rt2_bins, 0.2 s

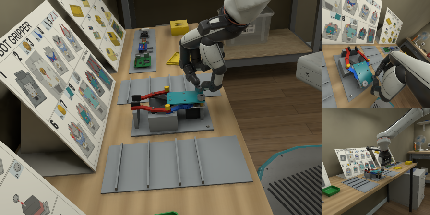R 576 11 866, 0 -4 -100, 23 -97 4, 1, tips 22 49 155, 26 79 156, 10 64 90, -14 61 79, -31 60 72. Camera 914 695 1255, -28 -82 -50, -93 36 -9

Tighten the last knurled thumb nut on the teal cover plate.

0 128 128 128 128 128 128 245 128 126 128 128 130 128 128 128 128 129 128 128 127 128 128
